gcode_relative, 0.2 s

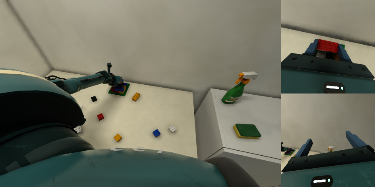R 456 -237 1380, 89 45 -7, 45 -84 30, 110. L 573 554 797, 67 23 -71, 33 -94 1, 62. Base. Head 33 48. Camera 95 43 1401, 56 37 -74, 55 -84 0

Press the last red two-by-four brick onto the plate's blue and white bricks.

T2 G91 G1 X-0.9 Y-0.3 Z-2.1 A0.0 B0.0 C0.0 S52.2
